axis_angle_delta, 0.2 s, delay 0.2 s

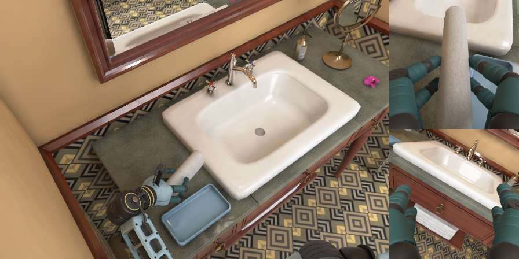R 412 -54 150, 48 85 -21, 84 -37 40, 112, tips 19 -66 131, 19 66 131, -19 66 131, -19 -66 131. L 310 591 113, 71 -40 -58, -49 -87 0, 32, tips 18 25 129, 19 -23 129, -19 -24 129, -19 25 130. Camera -130 452 919, 62 11 -78, 15 -99 -3

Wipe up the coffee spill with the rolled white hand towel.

right position: 0.0 0.0 0.0; rotation: 0.59 -0.80 -0.10 0.1
left position: -4.7 -3.3 -1.0; rotation: -0.03 0.01 -1.00 11.0; gripper: 1.7; thumb: 0.0 -2.1 -0.7; index: -0.1 3.3 -1.7; middle: -0.1 3.4 -1.6; ring: 0.0 -3.6 -1.7
